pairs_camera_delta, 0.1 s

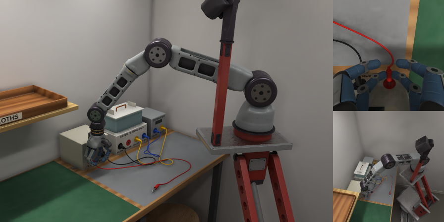R -321 237 1628, -9 92 38, -62 24 -74, 30, tips 18 -23 131, 18 23 131, -18 13 146, -18 -11 145. Base. Camera 861, 5 -93 -35

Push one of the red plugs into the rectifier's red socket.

position x=-1 y=-1 z=+1 rotation rx=+0.1 ry=+0.0 rz=+0.2 grip=-1 thumb thumb_x=+0 thumb_y=+0 thumb_z=+0 index index_x=+0 index_y=+0 index_z=+0 middle middle_x=+0 middle_y=+7 middle_z=+0 ring ring_x=+0 ring_y=-9 ring_z=-1 | base forward=+0 left=+0 turn_left=+0.0
